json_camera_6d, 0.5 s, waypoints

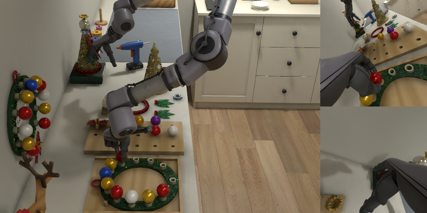R -248 -191 1837, -1 86 51, -92 -21 33, 96, tips 15 -12 123, 26 105 124, 5 106 125, -16 106 122, -40 102 103. L -128 161 1440, -1 86 51, 30 49 -82, 32, tips 14 -23 124, 23 -71 125, 5 -71 125, -12 -42 56, -28 -39 51. Base. Camera 935, 1 -86 -51
{"right": {"position": [-0.248, -0.191, 1.837], "rotation": [-0.390, 0.464, -0.795, -0.921, -0.208, 0.330], "gripper": 0.096, "thumb": [0.015, -0.012, 0.123], "index": [0.026, 0.105, 0.124], "middle": [0.005, 0.106, 0.125], "ring": [-0.016, 0.106, 0.122], "little": [-0.040, 0.102, 0.103]}, "left": {"position": [-0.128, 0.161, 1.440], "rotation": [0.955, -0.139, 0.262, 0.296, 0.491, -0.819], "gripper": 0.032, "thumb": [0.014, -0.023, 0.124], "index": [0.023, -0.071, 0.125], "middle": [0.005, -0.071, 0.125], "ring": [-0.012, -0.042, 0.056], "little": [-0.028, -0.039, 0.051]}, "base": [0.000, 0.000, 0.000]}

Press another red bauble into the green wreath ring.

{"right": {"position": [-0.248, -0.191, 1.837], "rotation": [-0.390, 0.464, -0.796, -0.921, -0.207, 0.330], "gripper": 0.096, "thumb": [0.015, -0.012, 0.123], "index": [0.026, 0.105, 0.124], "middle": [0.005, 0.106, 0.125], "ring": [-0.016, 0.106, 0.122], "little": [-0.040, 0.102, 0.103]}, "left": {"position": [-0.128, 0.163, 1.441], "rotation": [0.955, -0.139, 0.262, 0.296, 0.490, -0.820], "gripper": 0.018, "thumb": [0.018, -0.047, 0.117], "index": [0.022, -0.059, 0.123], "middle": [0.005, -0.060, 0.122], "ring": [-0.012, -0.043, 0.055], "little": [-0.028, -0.040, 0.051]}, "base": [0.000, 0.000, 0.000]}
